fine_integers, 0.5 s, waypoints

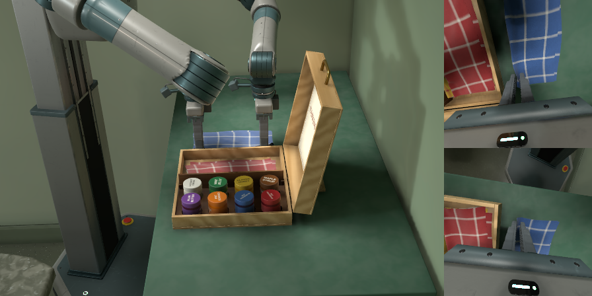R 336 -59 819, 0 0 -100, -23 97 0, 10. L 527 -17 819, 0 0 -100, -23 97 0, 12. Base. Camera 811 -1515 1751, -23 82 -52, 97 24 -5
33551,-5862,81859,-3557,31194,1,1047,52674,-1713,81905,-3563,31197,-60,1208,0,0,0

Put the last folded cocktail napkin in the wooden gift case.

33726,-6628,81816,-3557,31216,11,2368,52865,-2486,81913,-3559,31208,-64,2383,-1,5,0
